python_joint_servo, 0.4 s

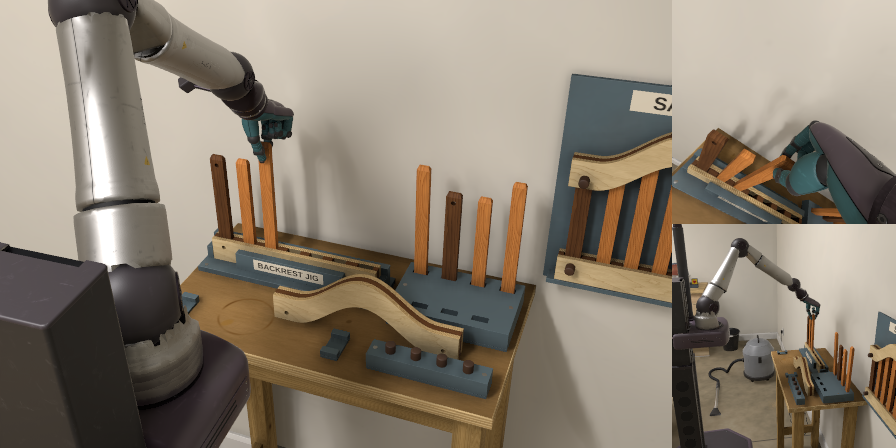R joints -32 38 -29 92 25 15 -4, 657 109 1071, 5 0 -100, 100 -5 5, 0, tips 15 37 124, 16 58 126, 7 45 63, -10 43 56, -22 42 51. Torso joints 783. Base. Camera -539 -475 1761, 79 29 -54, 34 -94 -2
arm.servo_j([-0.561, 0.668, -0.502, 1.606, 0.432, 0.267, -0.067])
arm.gripper.move(0.000)
arm.move_thumb(0.015, 0.037, 0.124)
arm.move_index(0.016, 0.058, 0.126)
arm.move_middle(0.007, 0.045, 0.063)
arm.move_ring(-0.010, 0.043, 0.056)
arm.move_little(-0.022, 0.042, 0.051)
torso.move(0.783)
base.move(0.000, 0.000, 0.000)

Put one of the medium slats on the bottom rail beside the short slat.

arm.servo_j([-0.550, 0.680, -0.485, 1.613, 0.437, 0.244, -0.073])
arm.move_thumb(0.017, 0.050, 0.120)
arm.move_index(0.018, 0.044, 0.121)
arm.move_little(-0.021, 0.042, 0.051)
